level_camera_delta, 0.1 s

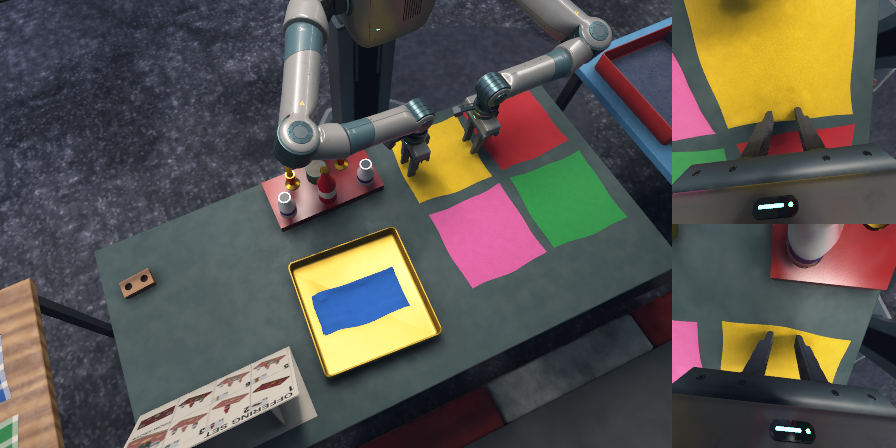R 169 1249 734, 0 100 0, -36 0 93, 40. L 371 1249 812, 0 100 0, -37 0 93, 40. Base. Camera 1274, -4 92 40, 100 4 0

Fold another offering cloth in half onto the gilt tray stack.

R500501500500500500500 L500501500 B500500500
